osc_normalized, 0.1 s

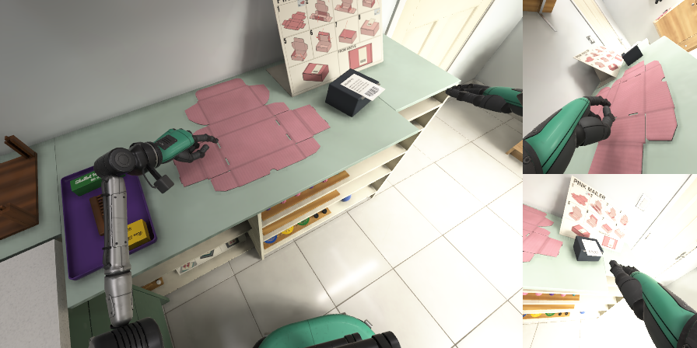R 497 -340 1056, 12 14 -98, 98 -19 9, 28, tips 56 104 74, 26 141 100, 5 153 102, -17 140 103, -39 120 89. L 637 269 949, 24 -26 -94, -64 68 -35, 0, tips 32 -78 94, 29 -110 121, 6 -40 64, -10 -37 59, -22 -38 54. Base. Camera 207 172 1464, 55 -9 -83, -21 -98 -3

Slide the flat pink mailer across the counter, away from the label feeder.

[0.031, -0.020, -0.026, 0.068, -0.027, -0.022, 0.40, 0.000, 0.000, 0.000, -0.001, -0.007, 0.013, 0.000, 0.000, 0.000, 0.000, 0.000, 0.000, 0.000, 0.000, 0.000, 0.000, 0.000, 0.000, 0.000, 0.000, 0.000, 1.00, 0.000, 0.000, 0.000, 0.000, 0.000, 0.000, 0.000, 0.000, 0.000, 0.000, 0.000, 0.000, 0.000, 0.000, 0.000, 0.000, 0.000, 0.000]
